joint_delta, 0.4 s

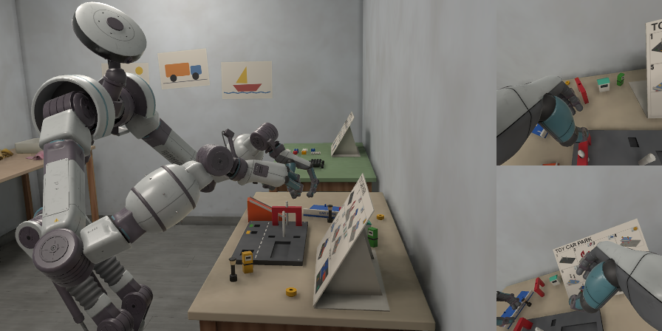R joints 44 45 -11 123 -127 57 -110, 707 -188 251, 21 78 -58, 97 -26 1, 50, tips 22 23 153, 30 93 154, 6 93 154. L joints 57 33 -28 116 23 -89 63, 741 170 139, 10 -26 -96, -94 -35 0, 40, tips 21 -27 153, 30 -88 155, 6 -88 154. Torso joints 439. Base. Camera 849 -1588 601, -17 97 -20, 99 16 -4

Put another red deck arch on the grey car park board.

R500500500500501500500499t500500500i500500501m500500500 L563512449443557520344501t500500500i500500500m500501500 B500500500
